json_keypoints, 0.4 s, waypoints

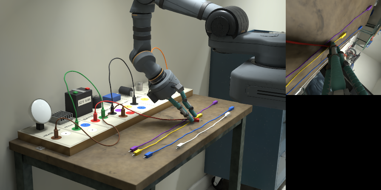R 378 -140 23, -47 -43 -77, 31 -90 32, 12. Base. Camera -179 1340 585, 44 -85 -29, -89 -46 1
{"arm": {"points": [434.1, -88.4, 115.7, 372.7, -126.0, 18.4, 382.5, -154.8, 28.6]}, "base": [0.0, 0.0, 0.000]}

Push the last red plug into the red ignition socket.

{"arm": {"points": [478.4, -97.6, 229.6, 422.2, -100.9, 123.1, 429.5, -120.0, 121.9]}, "base": [0.0, -0.1, 0.000]}
